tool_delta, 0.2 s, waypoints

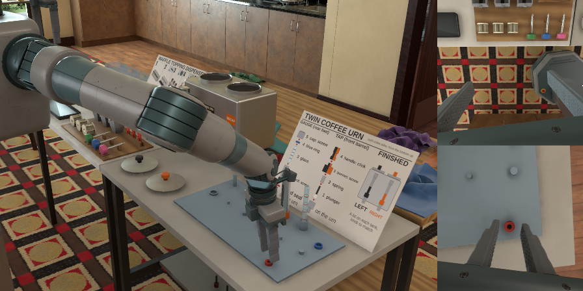R 136 742 996, 15 99 6, 38 0 -93, 38. L -649 358 1810, 0 100 0, 71 0 -71, 128. Base. Camera 790, 0 41 91, 100 -1 0

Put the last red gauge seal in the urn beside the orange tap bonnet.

R499500503 L500500500 B500500500
